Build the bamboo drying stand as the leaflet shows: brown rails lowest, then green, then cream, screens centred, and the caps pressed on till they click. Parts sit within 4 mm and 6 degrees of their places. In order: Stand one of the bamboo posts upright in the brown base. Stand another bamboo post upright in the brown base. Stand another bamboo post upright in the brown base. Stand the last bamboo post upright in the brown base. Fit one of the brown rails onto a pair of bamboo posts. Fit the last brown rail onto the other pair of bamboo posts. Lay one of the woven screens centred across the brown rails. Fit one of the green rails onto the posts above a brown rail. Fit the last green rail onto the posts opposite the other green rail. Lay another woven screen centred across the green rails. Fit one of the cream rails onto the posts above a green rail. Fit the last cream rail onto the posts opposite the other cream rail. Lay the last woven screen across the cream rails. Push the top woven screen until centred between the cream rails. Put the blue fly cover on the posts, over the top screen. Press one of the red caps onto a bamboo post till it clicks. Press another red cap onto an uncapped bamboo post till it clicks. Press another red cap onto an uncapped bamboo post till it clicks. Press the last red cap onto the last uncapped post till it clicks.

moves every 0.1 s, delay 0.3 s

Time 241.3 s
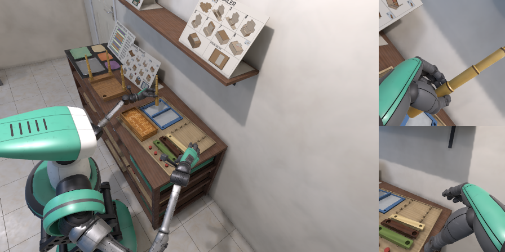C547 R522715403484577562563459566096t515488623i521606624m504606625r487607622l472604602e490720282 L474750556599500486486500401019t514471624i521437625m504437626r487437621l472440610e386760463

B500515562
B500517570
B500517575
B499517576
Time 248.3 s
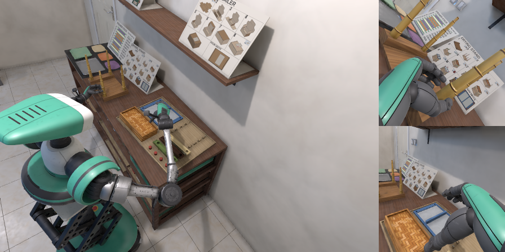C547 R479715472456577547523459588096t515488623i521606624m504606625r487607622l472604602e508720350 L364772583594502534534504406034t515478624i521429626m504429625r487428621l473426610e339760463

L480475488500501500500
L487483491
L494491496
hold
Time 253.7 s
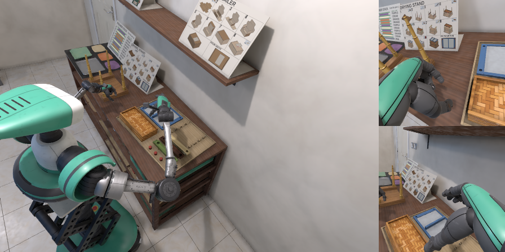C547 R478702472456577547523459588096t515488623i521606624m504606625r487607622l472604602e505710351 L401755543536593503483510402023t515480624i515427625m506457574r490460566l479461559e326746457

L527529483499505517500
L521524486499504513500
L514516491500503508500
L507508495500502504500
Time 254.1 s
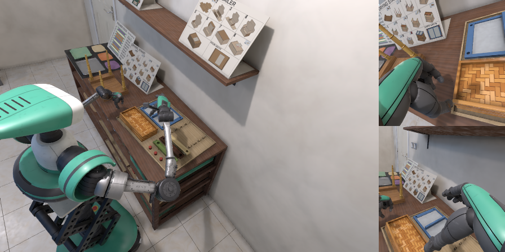C547 R478702472456577547523459588096t515488623i521606624m504606625r487607622l472604602e505710351 L413767535511599501474503404024t515480624i515427625m506457574r490460566l479461559e334745461

hold
hold
hold
B500498495
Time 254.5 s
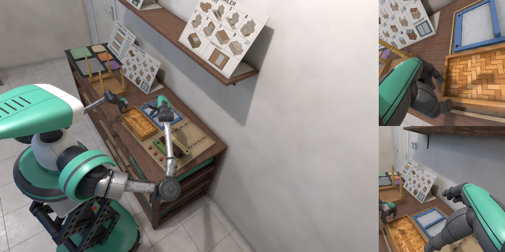C547 R479702472456577547523459588096t515488623i521606624m504606625r487607622l472604602e505710351 L418772532500600500470500405024t515480624i515427625m506457574r490460566l479461559e341745462

B500492484
B499485469
B498478455
B498472442
B497468432
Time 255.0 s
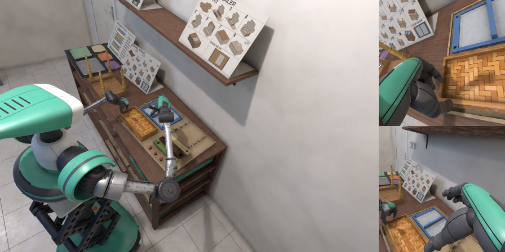C547 R480702470457577548525459588096t515488623i521606624m504606625r487607622l472604602e505710348 L421773531500600499468500405024t515480624i515427625m506457574r490460566l479461559e343745462

B496465426
B496464423
B497464424
B497466428
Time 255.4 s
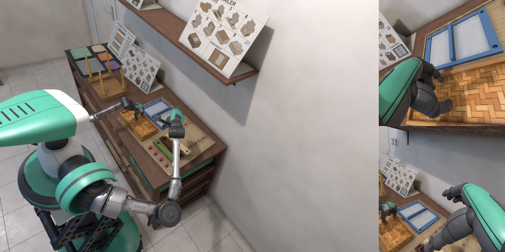C547 R503702446465577554538459583096t515488623i521606624m504606625r487607622l472604602e507710322 L453772516500600500454500411024t515480624i515427625m506457574r490460566l479461559e365745460

B497469436
B498474446
B499481458
B499488473
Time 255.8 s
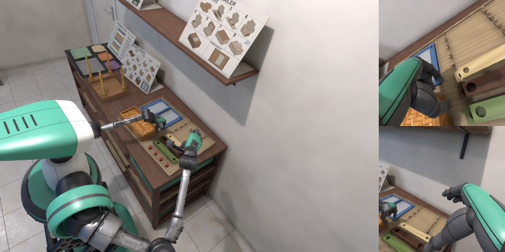C547 R525702409477577560555459573096t515488623i521606624m504606625r487607622l472604602e503710287 L492772488500600500436500423024t515480624i515427625m506457574r490460566l479461559e394745452

hold
hold
hold
hold
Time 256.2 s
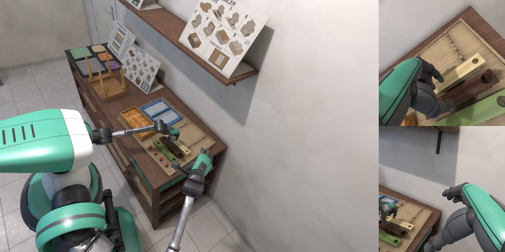C547 R534702386485576563563459566096t515488623i521606624m504606625r487607622l472604602e497710268 L510772469499600500427500431024t515480624i515427625m506457574r490460566l479461559e409745445

hold
hold
hold
hold
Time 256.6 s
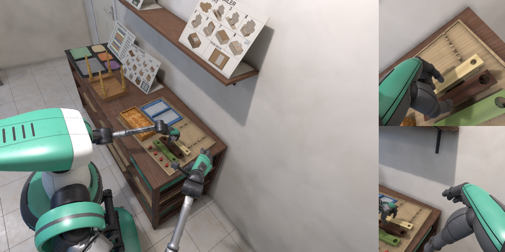C547 R534702385485577562564459565096t515488623i521606624m504606625r487607622l472604602e497710267 L511772468500600500427500432024t515480624i515427625m506457574r490460566l479461559e410745445

L498510503
L497520505
L496531506
L498534505
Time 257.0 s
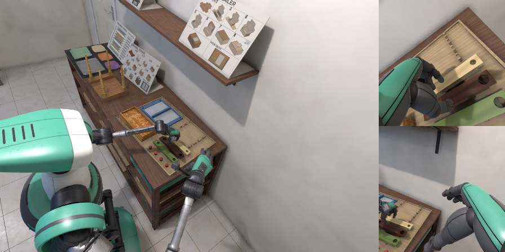C547 R534702385485577562564459565096t515488623i521606624m504606625r487607622l472604602e497710267 L511772468500600500427500432024t515480624i515427625m506457574r490460566l479461559e410745445

L498531502
L500522500
L500511500
L500504500
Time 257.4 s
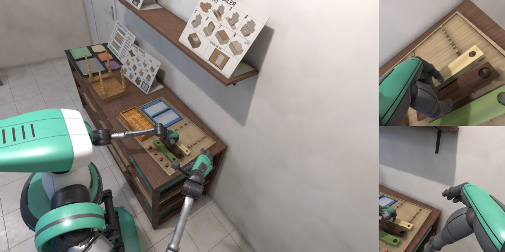C547 R534702385485577562564459565096t515488623i521606624m504606625r487607622l472604602e497710267 L510784470499600500427499432024t515480624i515427625m506457574r490460566l479461559e407747443

hold
Lt500498500i499501500
Lt500496500i499504500
Li500504500
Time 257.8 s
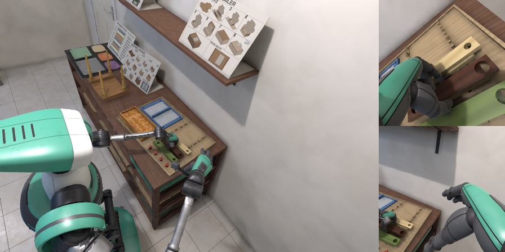C547 R534702385485577562564459565096t515488623i521606624m504606625r487607622l472604602e497710267 L510790470500600500427500432023t515480624i515427625m506457574r490460566l479461559e406748442

Lt500501500i500504500
Lt500501500i501500500
Lt500495499i500505499m500499499r500500499
Lt501489498i501509498m500500497r500500497l500500497
Lt501487498i501512498
Lm500500497r500500497
Li502512497m500500497r500500497l501500498
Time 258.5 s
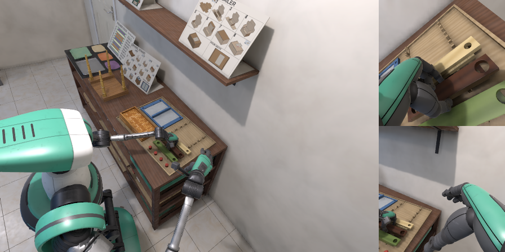C547 R534702385485577562564459565096t515488623i521606624m504606625r487607622l472604602e497710267 L510790470500600500427500432021t515479624i515429625m506457574r490460566l479461559e406748442

Lt501488498m500500497l501499498
Lm500500497r500500497l501499498
Lm500500497r500500497l500500498
hold
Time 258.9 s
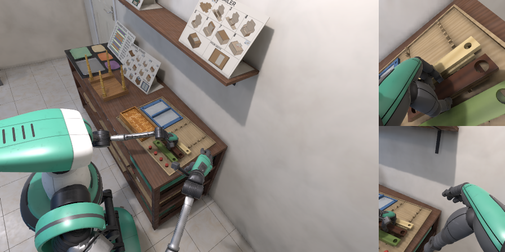C547 R534702385485577562564459565096t515488623i521606624m504606625r487607622l472604602e497710267 L510790470500600500427500432018t515477624i515431625m506457571r490460563l479460556e406748442

Lm500500497r500499497l500500498
L500500499
L501500499
Lm500499498r500499499l500499499
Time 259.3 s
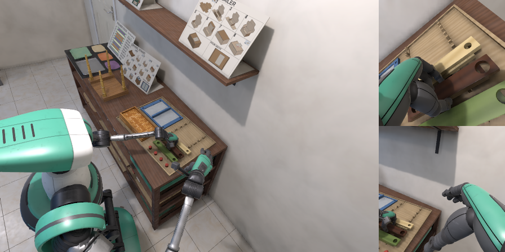C547 R534702385485577562564459565096t515488623i521606624m504606625r487607622l472604602e497710267 L510790470500600500427500432018t515477624i516431625m506457566r490460559l479460553e406748442

hold
hold
L500492500m500499499r499499499l500499499
L500481500
L500466500
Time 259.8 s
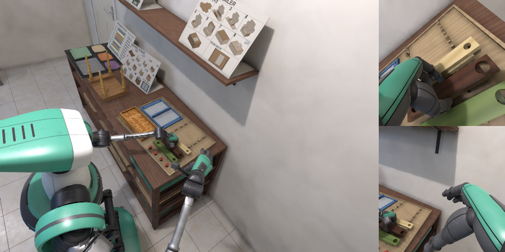C547 R534702385485577562564459565096t515488623i521606624m504606625r487607622l472604602e497710267 L510790470500600500427500432019t515477624i516431625m506456563r490459557l478459552e407748442

L499456498500502500500
L497449496500506500500
L495447494500510500500
L493446493500512500500
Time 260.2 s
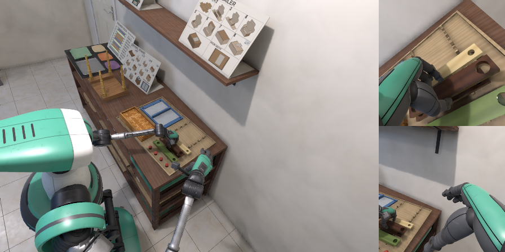C547 R534702385485577562564459565096t515488623i521606624m504606625r487607622l472604602e497710267 L510780470500600500427500432019t515477624i516431625m506455562r490458556l478458551e407747443

L493446492500513500500
L493446491500514501500
L493447491500515501500
L492449491499517500500
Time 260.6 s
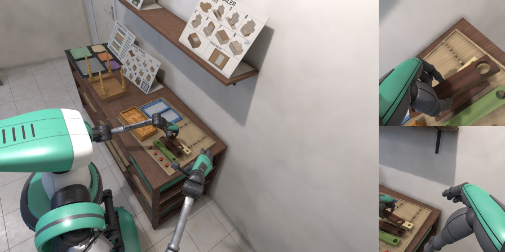C547 R534702385485577562564459565096t515488623i521606624m504606625r487607622l472604602e497710267 L508759467500600500418500442019t515477624i516431625m506455562r490458556l478458551e408743448

L491452490499518500500
L490458489500519501500
L490466489500519501500
L491476489499519500500
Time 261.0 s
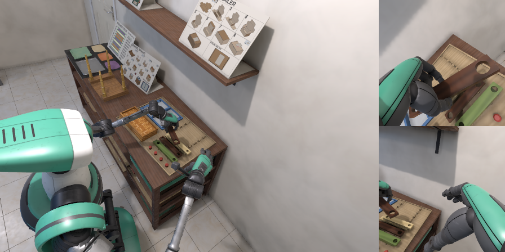C547 R534702385485577562564459565096t515488623i521606624m504606625r487607622l472604602e497710267 L505738463500600500408500462019t515477624i516431625m506455562r490458556l478458551e411737453

L491483489499519500500
L490490489499519500500
L490495489499519500500
L490499489499518500500
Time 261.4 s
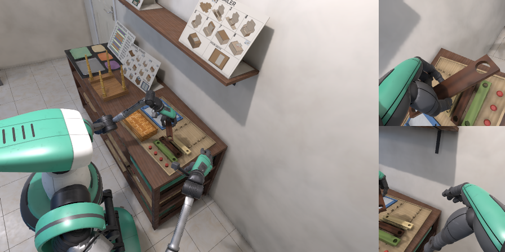C547 R534702385485577562564459565096t515488623i521606624m504606625r487607622l472604602e497710267 L501725459500600500401500488019t515477624i516431625m506455562r490458556l478458551e413732457

L491500489500518500500
L491500489500518500500
L491499490500518501500e495494506
L493499492499514501500e493492509
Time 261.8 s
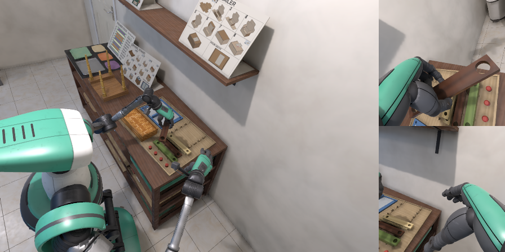C547 R534702385485577562564459565096t515488623i521606624m504606625r487607622l472604602e497710267 L498723454500600499401500514019t515477624i516431625m506455562r490458556l478458551e412732457

L495499494499510500500e494493507
Le496497503
hold
hold
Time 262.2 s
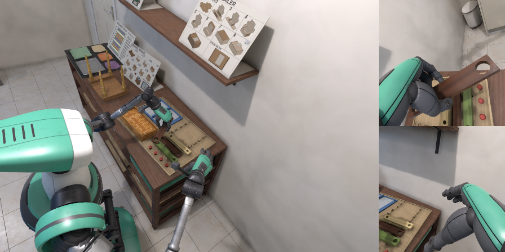C547 R534702385485577562564459565096t515488623i521606624m504606625r487607622l472604602e497710267 L495723450499600499407500536019t515477624i516431625m506455562r490458556l478458551e410730459

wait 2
B499502499
B498504499
Lt502487497i500511498r500499500 B497506499
B496508498
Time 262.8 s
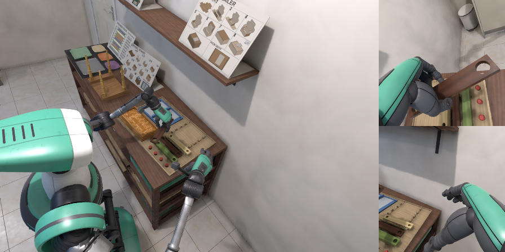C547 R534702385485577562564459565096t515488623i521606624m504606625r487607622l472604602e497710267 L494723450499600499408500538019t515477624i516431625m506455562r490458556l478458551e409729460

B494510497
B493512497
B492514497
B491517496
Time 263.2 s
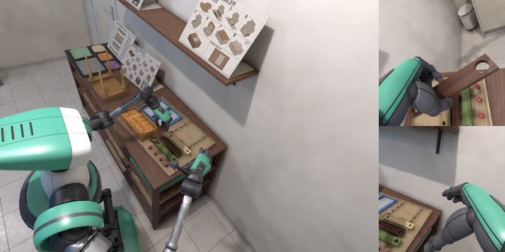C547 R533702386485577562564459565096t515488623i521606624m504606625r487607622l472604602e495710268 L493723451499600499408500539019t516476624i515430625m506455562r490457556l478458551e408729462

B490519496
B489520496
Lt500489498i502512497 B488522495
B487524494
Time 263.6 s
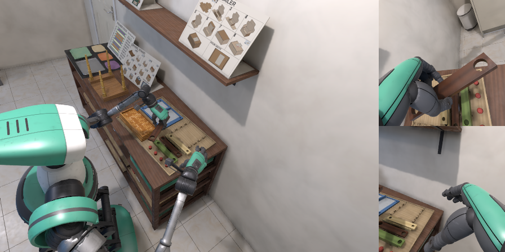C547 R528702389486577563565459564096t515488623i521606624m504606625r487607622l472604602e489710272 L489723454499600499408500539019t516476624i514430625m506455562r490457556l478458551e404729466

B486527494
B484528494
B483530494
B483532493
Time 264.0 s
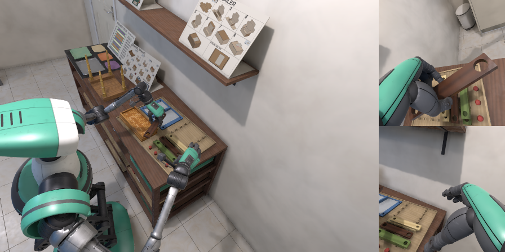C547 R520702394487577563566459563096t515488623i521606624m504606625r487607622l472604602e480710277 L482723459499600499409500541019t516477624i515431625m506455562r490457556l478458551e398729472

B482534492
B481535492
B480536492
B480538492
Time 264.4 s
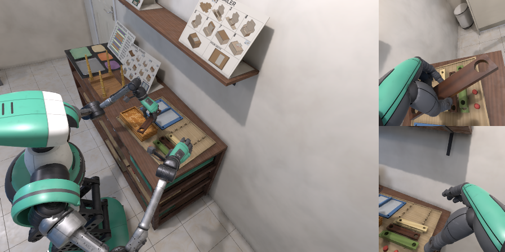C547 R510702400488577563567459562096t515488623i521606624m504606625r487607622l472604602e468710284 L473723467499600499409500542019t515477624i515431625m506455562r490457556l478458551e389729481

B479540491
Lt499488497 B478541491
B477542490
B476544490
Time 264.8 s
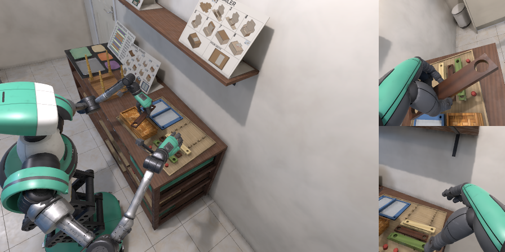C547 R500702408489577563568459561096t515488623i521606624m504606625r487607622l472604602e453710294 L465723475499600499410500544019t515477624i515431625m506455562r490457556l478458551e379729492

B476545490
B475546490
B475547490
B474548489
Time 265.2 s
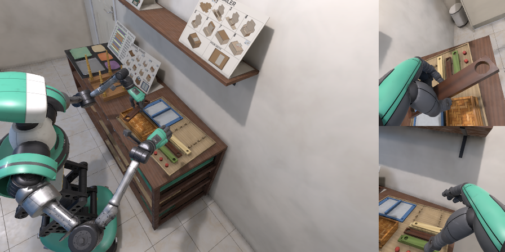C547 R487702417491577563570459559096t515488623i521606624m504606625r487607622l472604602e437710305 L453723485499600499412500547019t514477624i515431625m506455562r490457556l478458551e368729506

B474549489
B473550489
B473551489
B472551489
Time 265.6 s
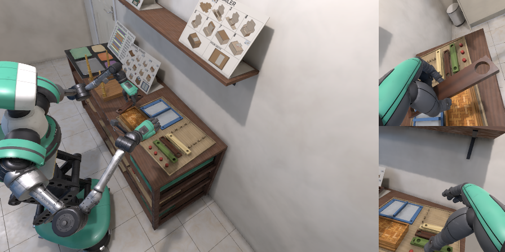C547 R470702431493577564572459557096t515488623i521606624m504606625r487607622l472604602e419710318 L439723500499600499413500550019t514477624i515431625m506455562r490457556l478458551e356729521

B472552488
B472552488
B472553488
Lt502488497 B472553489
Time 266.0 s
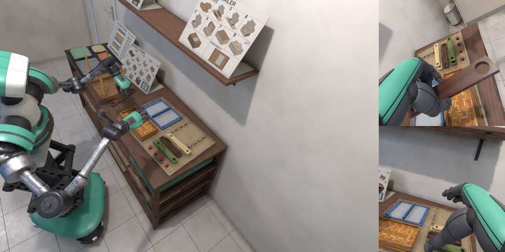C547 R457702442495577564573459555096t515488623i521606624m504606625r487607622l472604602e399710333 L427723512499600499415500552019t514477624i515431625m506455562r490457556l478458551e343729537

B471554488
B471554488
B471554488
B472553488
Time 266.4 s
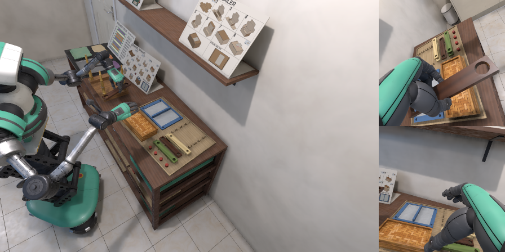C547 R439702458497577564575459552096t515488623i521606624m504606625r487607622l472604602e380710349 L412723529499600499417500555019t514477624i515431625m506455562r490457556l478458551e331729555

B471553488
B471553488
B472553488
B472553488
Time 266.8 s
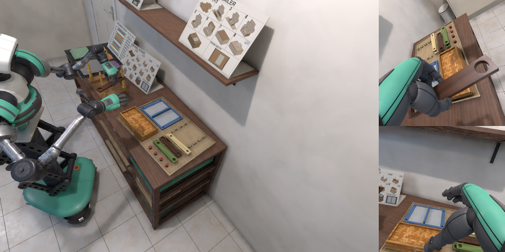C547 R425702471499577564577459550096t515488623i521606624m504606625r487607622l472604602e361710366 L400723543499600499418500558019t514477624i515431625m506455562r490457556l478458551e319729574

B472553489
B472552489
B473551488
B473550488
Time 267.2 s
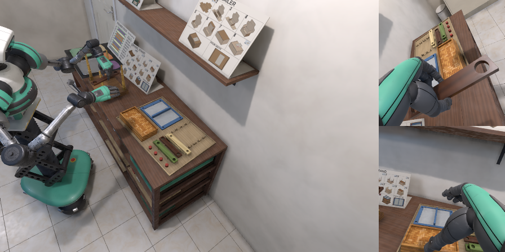C547 R409702488502577564579459546096t515488623i521606624m504606625r487607622l472604602e342710383 L387723560499600499421500561019t514477624i515431625m506455562r490457556l478458551e307729593

B473550489
B474549490
B474548489
B475547489
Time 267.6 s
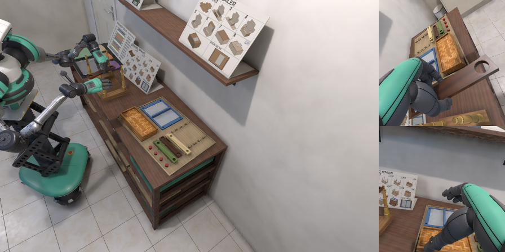C547 R396702501504577564580459544096t515488623i521606624m504606625r487607622l472604602e325710401 L377723574499600499422500563019t514477624i515431625m506455562r490457556l478458551e297729611

B475546490
B476545490
B476544490
B477542491
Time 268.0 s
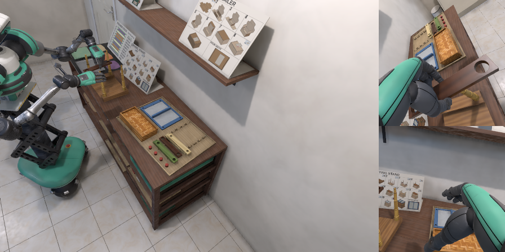C547 R382702518506577564581459541096t515488623i521606624m504606625r487607622l472604602e309710418 L365723592499600499425500566019t514477624i515431625m506455562r490457556l478458551e288729629

B478541491
B479539491
B480538491
B481536492
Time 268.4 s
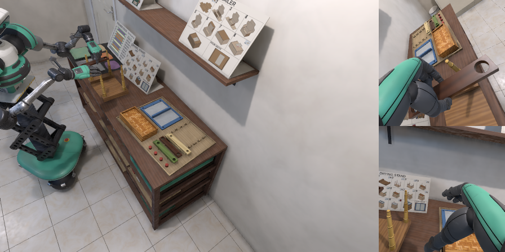C547 R371702532508577564583459539096t515488623i521606624m504606625r487607622l472604602e296710434 L356723606499600499426500568019t514477624i515431625m506455562r490457556l478458551e280729645

B481535492
B482533493
B483532493
B484530494
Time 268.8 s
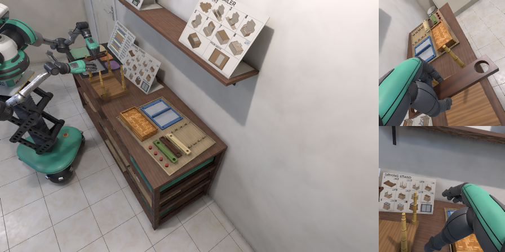C547 R363702542509577563583459537096t515488623i521606624m504606625r487607622l472604602e284710448 L350723617499600499428500569019t514477624i515431625m506455562r490457556l478458551e274729660

B485528494
B486526494
B487524494
B488522495
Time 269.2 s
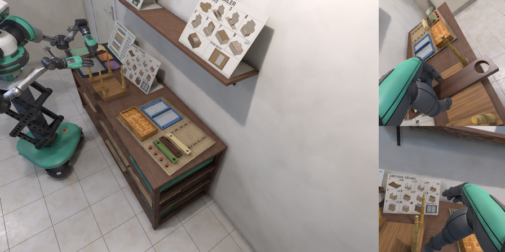C547 R354702554511577563584459535096t515488623i521606624m504606625r487607622l472604602e275710460 L343723629499600499430500571019t514477624i515431625m506455562r490457556l478458551e268729672

B489520496
B490518496
B491516496
B492514497
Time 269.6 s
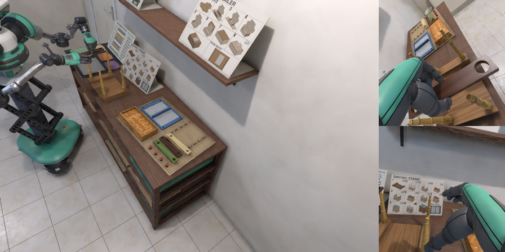C547 R349702562512577563585459534096t515488623i521606624m504606625r487607622l472604602e268710469 L339723637499600499431500572019t514477624i515431625m506455562r490457556l478458551e265729681

B493512498
B495510498
B496508498
B497506499
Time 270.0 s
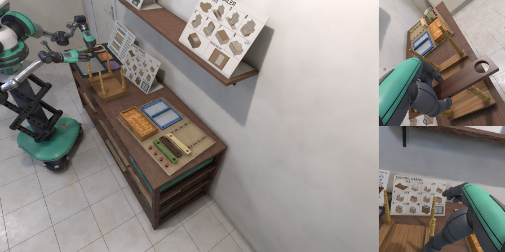C547 R345702568512577563585459533096t515488623i521606624m504606625r487607622l472604602e263710475 L335723643499600499432500573019t514477624i515431625m506455562r490457556l478458551e262729688

B498504499
hold
Lt500488498
hold
